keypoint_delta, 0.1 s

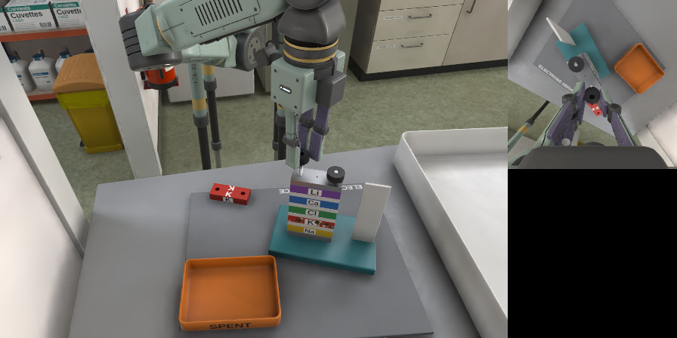R 64 349 425, 0 100 0, -70 0 -71, 25. Base. Camera 559, -1 67 74, 100 2 0

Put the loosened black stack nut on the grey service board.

R481491505495499488503499512 B500500500
